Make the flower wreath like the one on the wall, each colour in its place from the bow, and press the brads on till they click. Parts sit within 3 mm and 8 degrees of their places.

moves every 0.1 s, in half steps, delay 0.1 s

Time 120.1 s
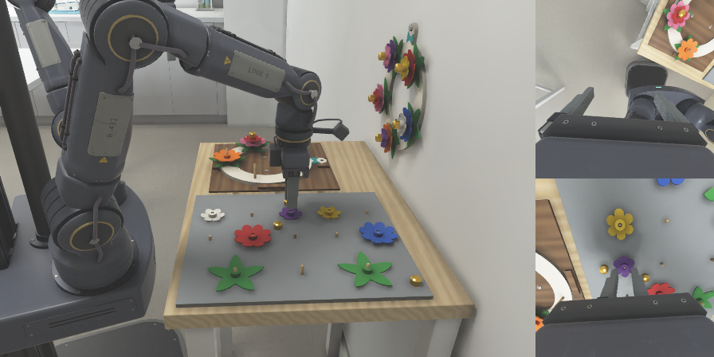C528 R512614428500600500505500400023e454523386 L434563532500600500536500407110e360524517

R498534499
R498524499
R498512499
R499504497
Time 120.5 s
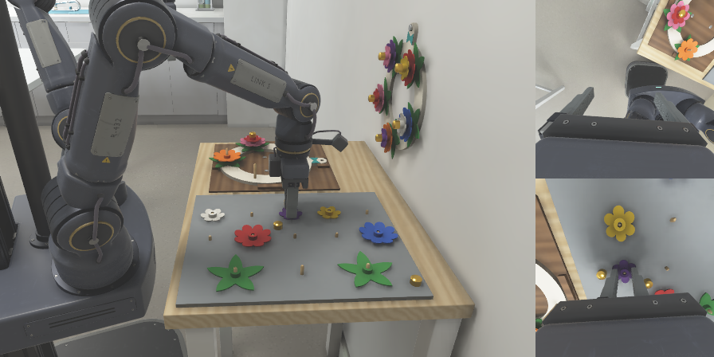C528 R512620428500600500505500400023e456524388 L434563532500600500536500407110e360524517

R499504497500500500497
hold
hold
hold
R498504499500500500497
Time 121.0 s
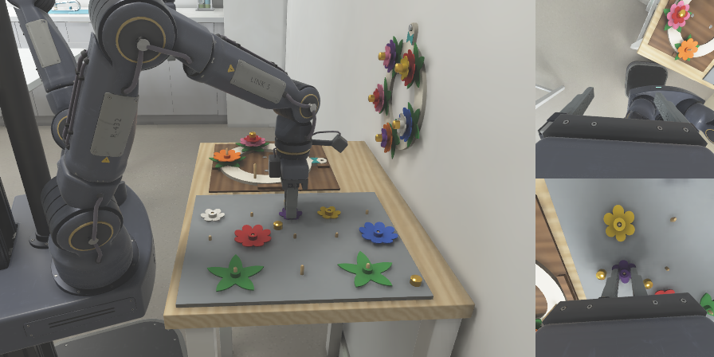C528 R512620428500600500505500400021e456524387 L434563532500600500536500407110e360524517

hold
R498504499500500500497
hold
hold
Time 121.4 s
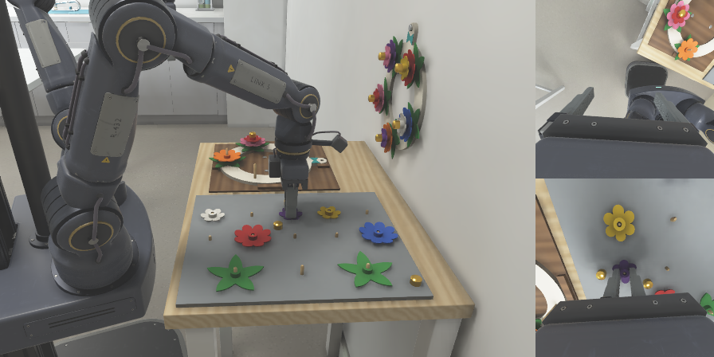C528 R512620428500600500505500400017e456524388 L434563532500600500536500407110e360524517

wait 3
R500496500
R500486500
R498472499
R496462500501500498500
R489462515
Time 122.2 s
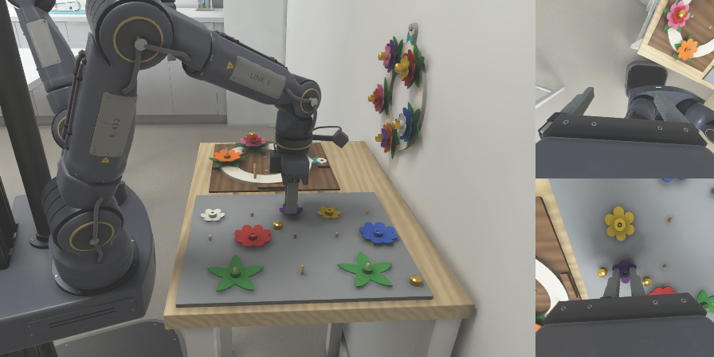C528 R512616428500600500505500400017e455524387 L434563532500600500536500407110e360524517

R478466534
R463470560
R448472578
R443478584
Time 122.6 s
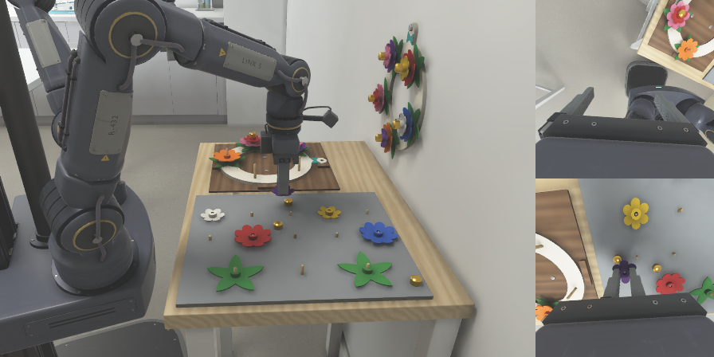C528 R506610437500600500505500400017e453522387 L434563531500600500536500407110e360524517

R443482584
R444488587
R441490588
R444494587
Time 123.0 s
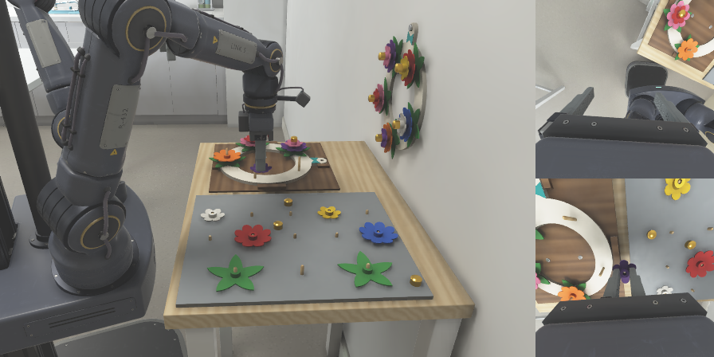C528 R495606456500600500505500400016e453522394 L434563532500600500536500407110e360524517

R444496587
R443498589
R443500584
R449502576
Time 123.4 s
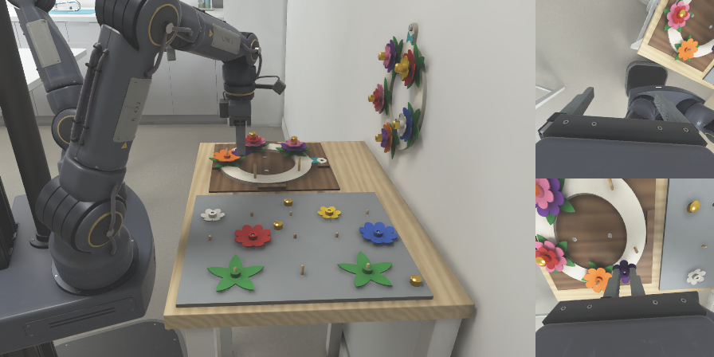C528 R483606474500600500505500400016e454522405 L434563532500600500536500407110e360524517

R456504566
R468504547
R479502528
R490500513
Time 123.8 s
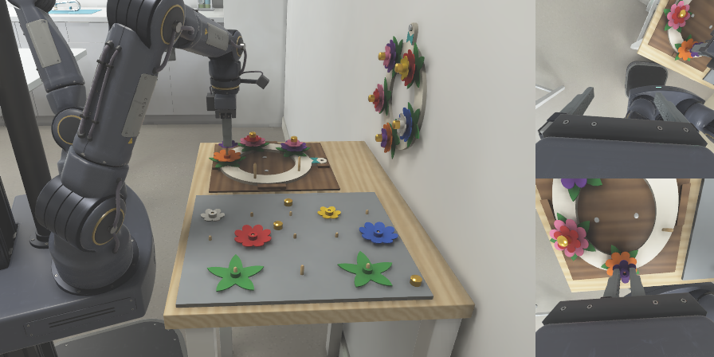C528 R476607487500600499505499400016e454524415 L434563532500600500536500407110e360524517

hold
hold
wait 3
R500500496
hold
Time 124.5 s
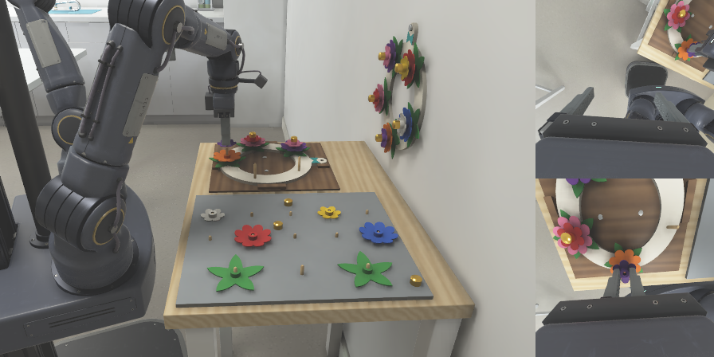C528 R475607488500600500505500400016e454524417 L434563532500600500536500407110e360524517

hold
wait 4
R497502497
R496506498
R496512498
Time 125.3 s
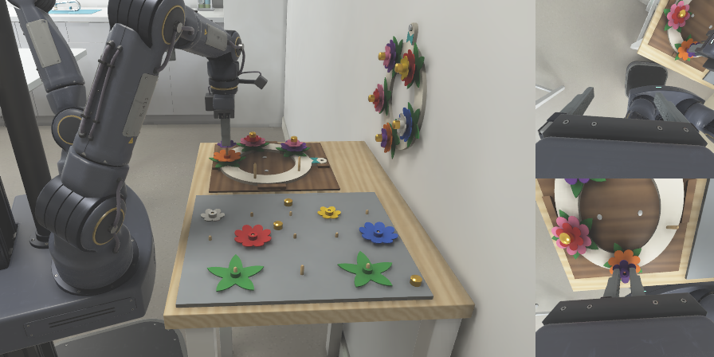C528 R475608488500600500505500400016e454524417 L434563532500600500536500407110e360524517

R499518497
R499520497
R499520497
R499514497
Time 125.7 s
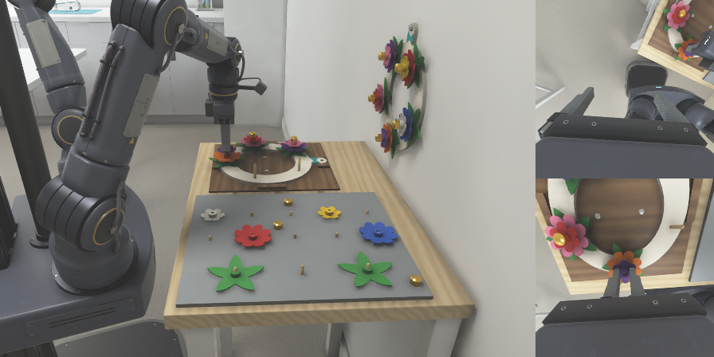C528 R475611488500600500505500400016e454525418 L434563532500600500536500407110e360524517

R499508497500500500507
hold
R498500499
hold
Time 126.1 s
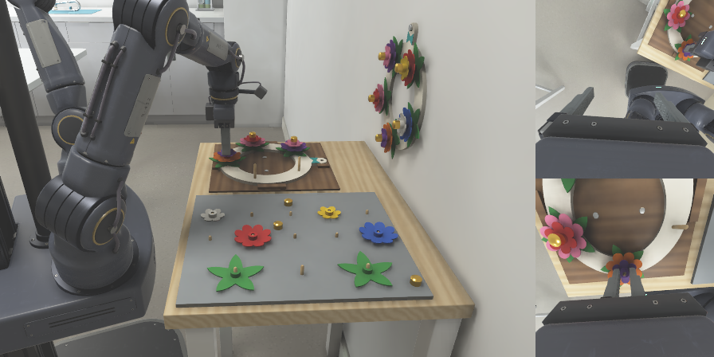C528 R475613488500600500505500400016e455525418 L434563532500600500536500407110e360524517

hold
hold
hold
hold
R499482497
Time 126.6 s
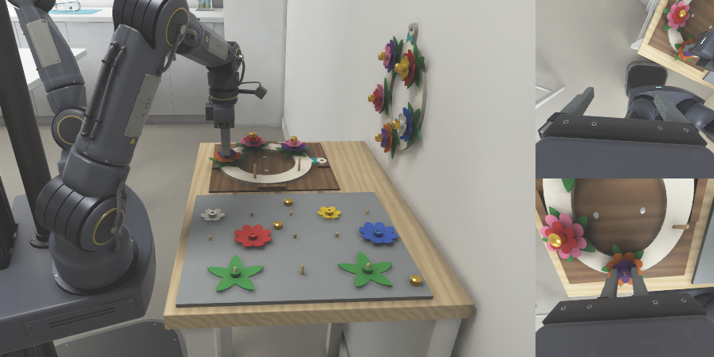C528 R475613488500600500505500400023e455525418 L434563532500600500536500407110e360524517

R501468494500500500503
R511468481
R526478461
R544486441
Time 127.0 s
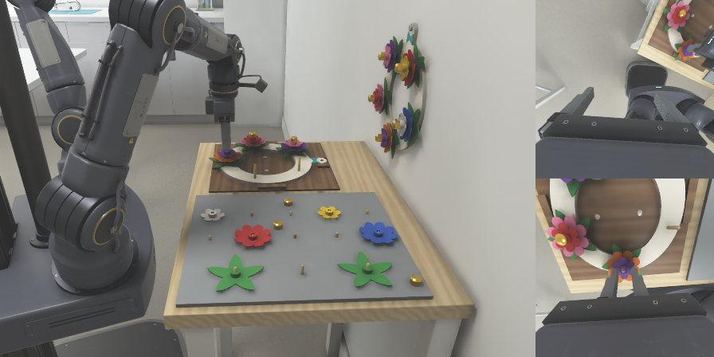C528 R476609487500600500505500400025e454524416 L434563532500600500536500407110e359524517

R553490425
R558494418
R559498417
R561502417
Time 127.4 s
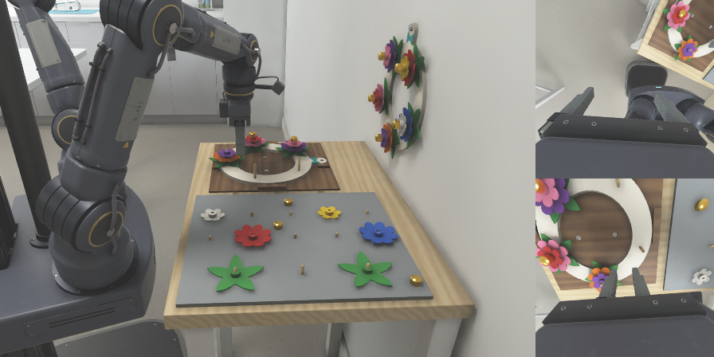C528 R486607473500600500505500400026e455523406 L434563532500600500536500407110e360524517

R561506417
R561510417
R557510420
R555514421
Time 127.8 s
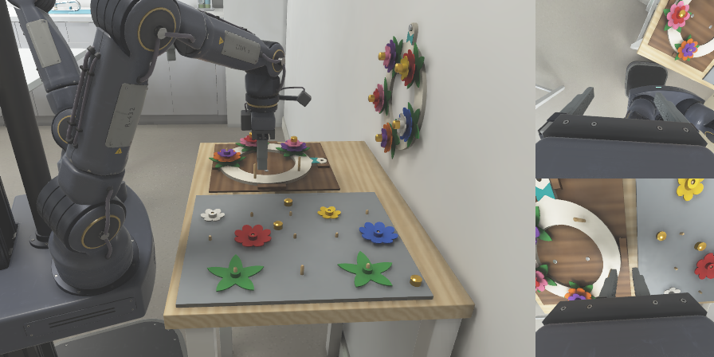C528 R499608456500600500505500400026e455523397 L434563532500600500536500407110e360524517

R551516429
R542516440
R530514457
R514514478
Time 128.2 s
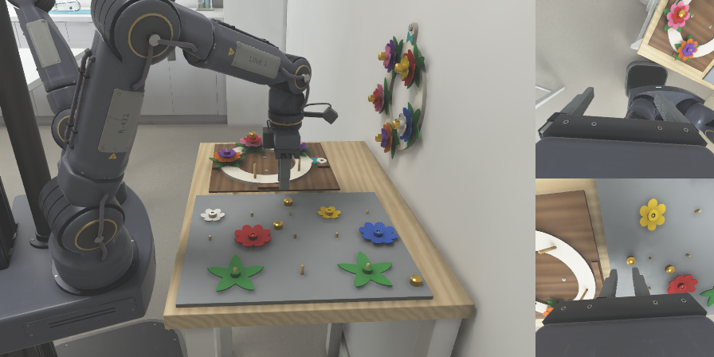C528 R510611441500600500505500400026e456523392 L434563532500600500536500407110e360524517

R503516493
hold
hold
hold
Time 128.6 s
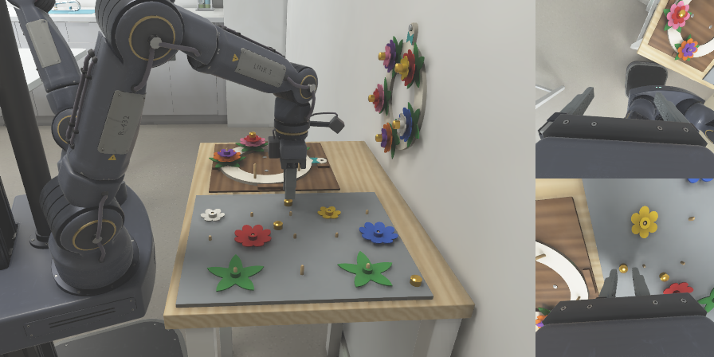C528 R512614438500600500505500400026e457524391 L434563532500600500536500407110e359524517

R498500499
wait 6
R497498501
hold
hold
hold
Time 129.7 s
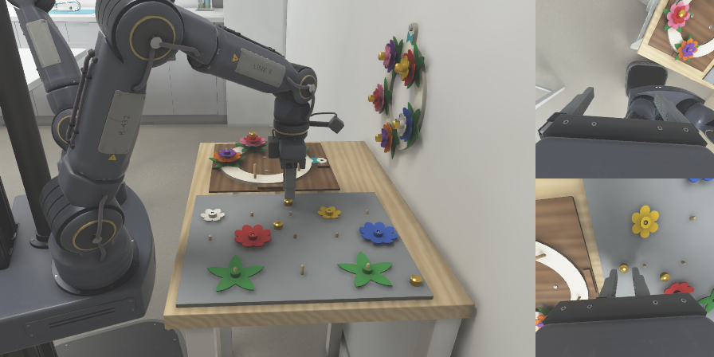C528 R511615438500600500505500400026e457524392 L434563532500600500536500407110e359524517

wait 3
R498512499
R498526499
R498530499
R498524499
hold
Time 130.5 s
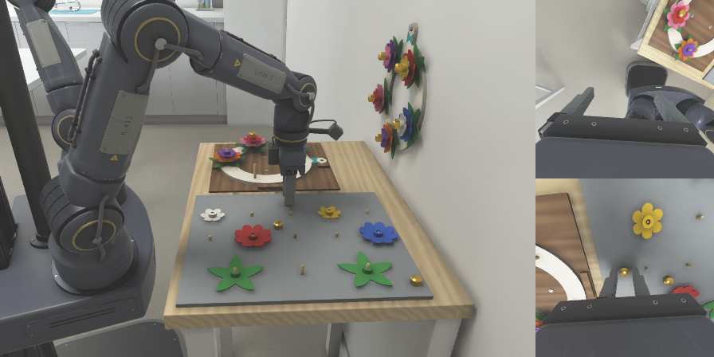C528 R511619438500600499505499400026e459525393 L434563532500600500536500407110e360524517

hold
R498500499
R498500499502500501474
hold
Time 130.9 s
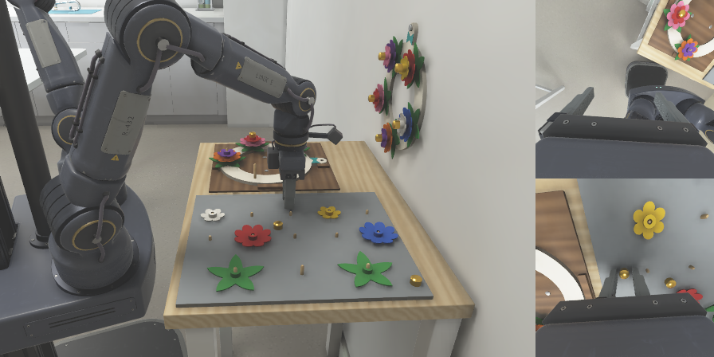C528 R511620439500600500505500400026e460525393 L434563532500600500536500407110e359524517

hold
hold
hold
hold
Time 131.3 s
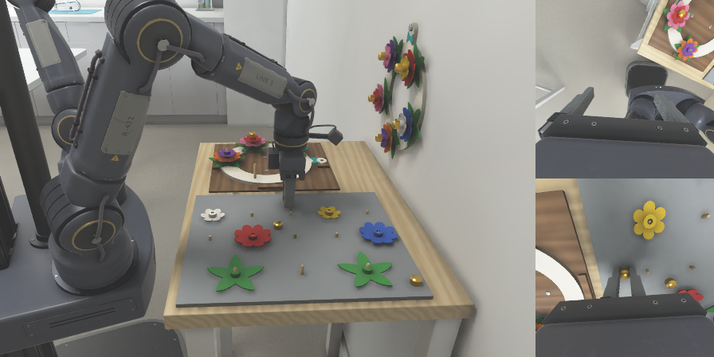C528 R511621439500600500505500400017e460525393 L434563532500600500536500407110e359524517

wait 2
R500488500
R497478501
R491468509
R481464522
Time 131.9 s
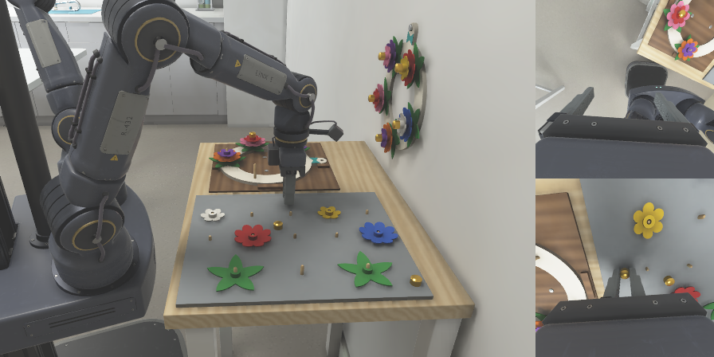C528 R511618439499600500505500400016e459525392 L434563532500600500536500407110e359524517

R465460544
R450460563
R439464578
R433470586
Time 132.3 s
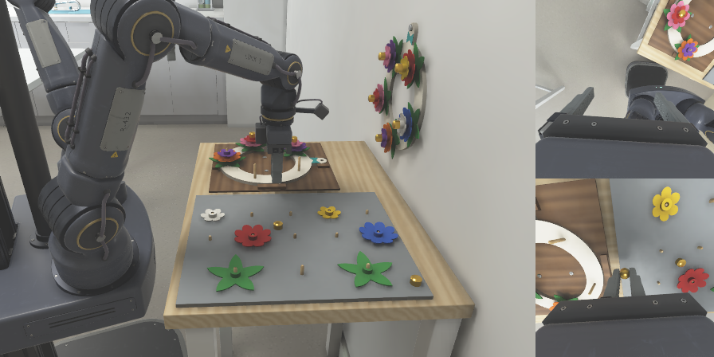C528 R503610450500600500505500400016e456523394 L434563531500600500536500407110e359524517

R431478587
R430484589500500500500
R428492593
R429498591
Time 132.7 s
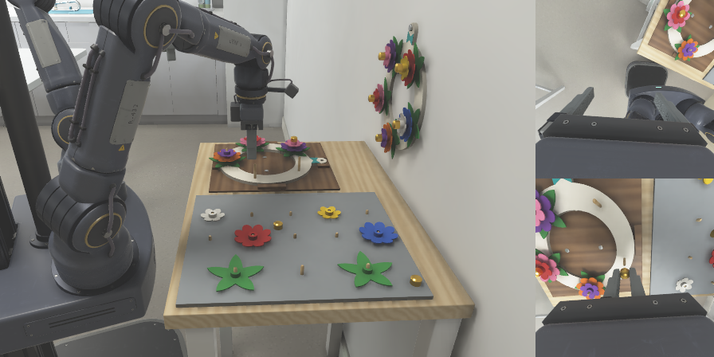C528 R489606469500600500505500400016e454522402 L434563532500600500536500407110e360524517

R436504581
R444506567
R460508550
R475508531
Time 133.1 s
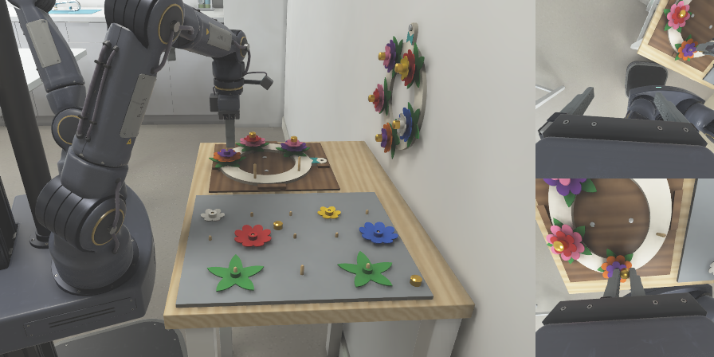C528 R477607485500600500505500400016e454524413 L434563532500600500536500407110e360524517

R487504514
hold
hold
hold
hold
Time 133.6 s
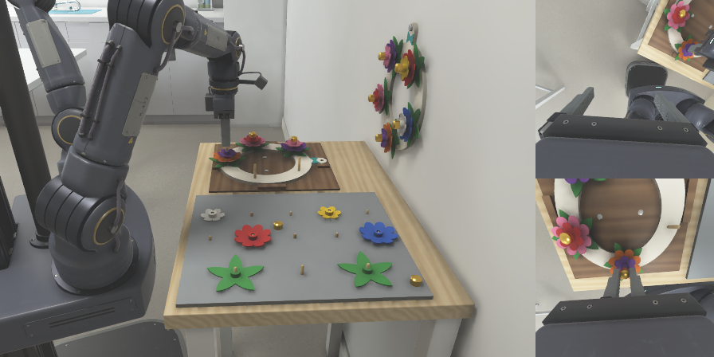C528 R475608488500600500505500400016e453524417 L434563532500600500536500407110e360524517

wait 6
R499502497e506502496
R497506497
R497510497
R499512497
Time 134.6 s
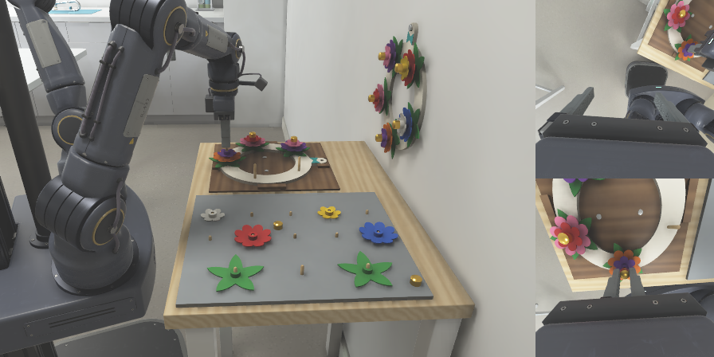C528 R475609488500600500505500400016e454525417 L434563532500600500536500407110e360524517

R499518497
R499520497
R499518497
R499516497
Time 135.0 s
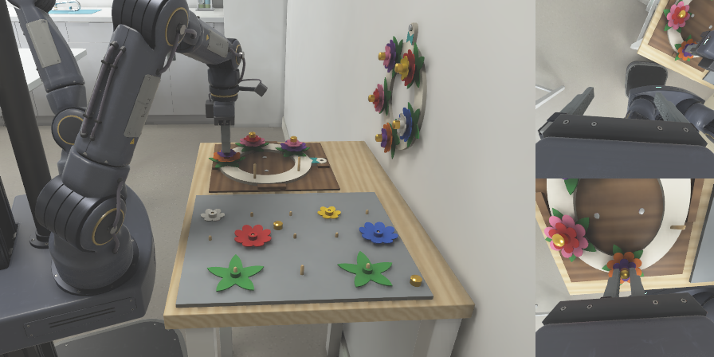C528 R475612488500600500505500400016e455525417 L434563532500600500536500407110e360524517

hold
hold
R499508497
R499500497
R499494497
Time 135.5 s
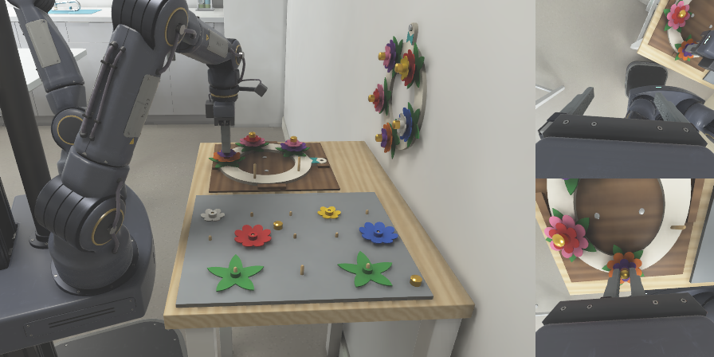C528 R475612488500600500505500400016e455525417 L434563532500600500536500407110e360524517

R499490497
hold
R496494498
hold
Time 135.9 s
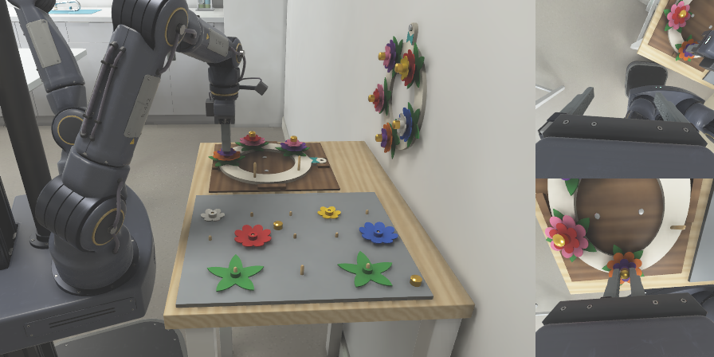C528 R475611488499600500505500400016e455525417 L434563532500600500536500407110e360524517

hold
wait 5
R499502497
R499504497501500498510
hold
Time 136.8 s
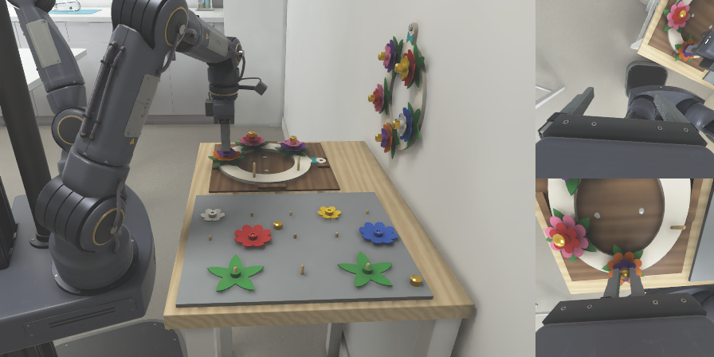C528 R475611488500600500505500400016e455525417 L434563532500600500536500407110e359524517

hold
hold
hold
hold
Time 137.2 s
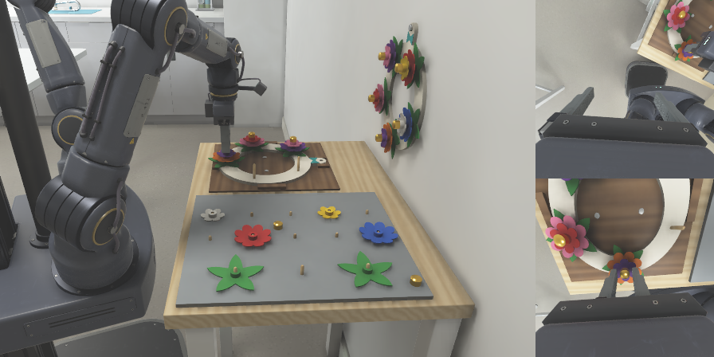C528 R475611488500600500505500400026e455525417 L434563532500600500536500407110e359524517

hold
R499500497
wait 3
R498484499
R500472496500500500496
R501474474
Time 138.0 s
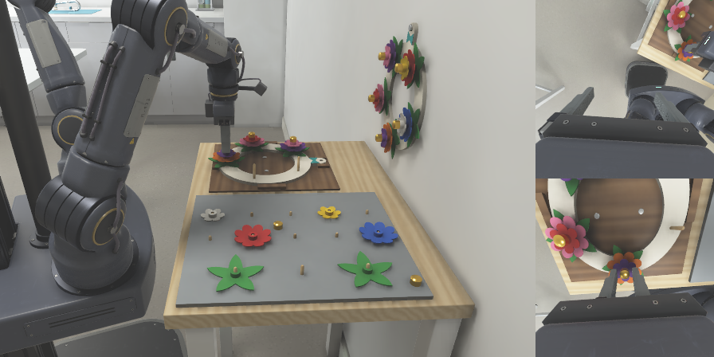C528 R475610488500600500505500400026e454525417 L434563532500600500536500407110e360524517

R506484448
R509490416
R511492396
R512494385
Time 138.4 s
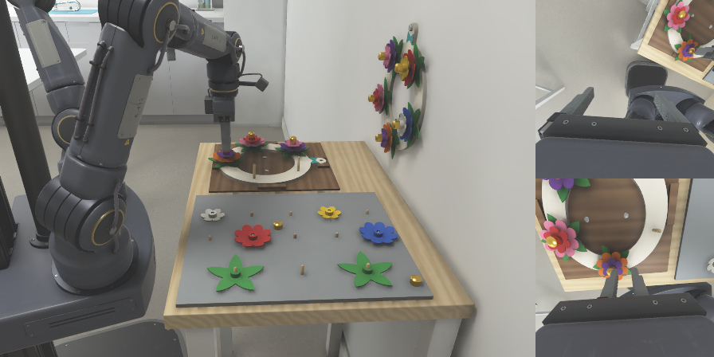C528 R476607479500600500505500400022e452522408 L434563532500600500536500407110e359524517

R512498383
R513500386
R514502384
R513502387
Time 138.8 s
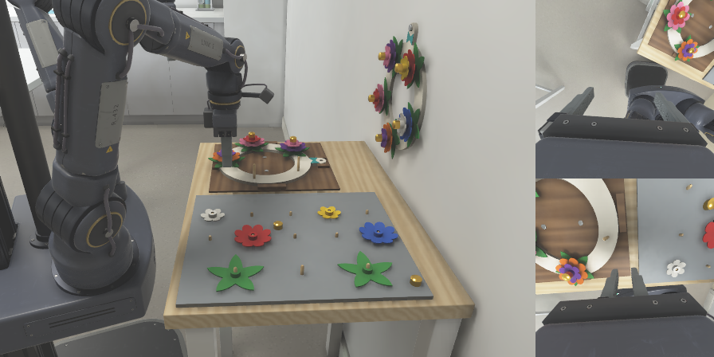C528 R479606454500600501505501400022e445520389 L434563532500600500536500407110e360524517

R512504385
R512504385
R512506383
R513506386
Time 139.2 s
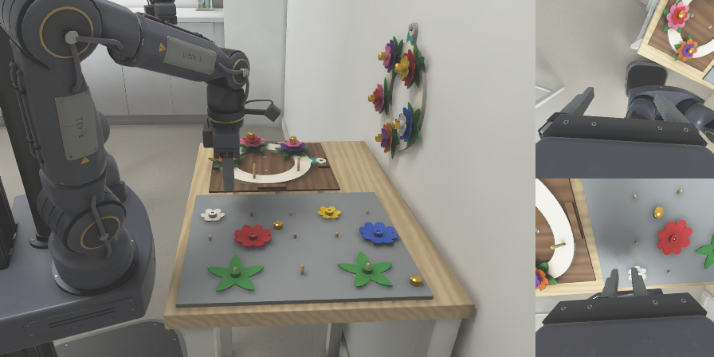C528 R481607431500600501505501400022e435520374 L434563532500600500536500407110e360524517

R513506386
R513508387
R513510386
R514512388
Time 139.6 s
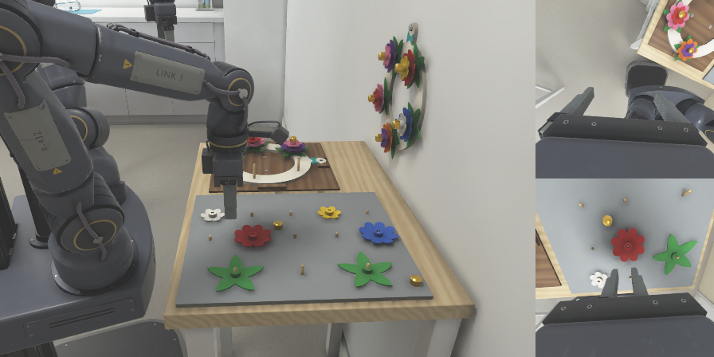C528 R484609407500600501505501400022e423523365 L434563531500600500536500407110e360524517

R512514398
R509514414
R508512438
R505512469
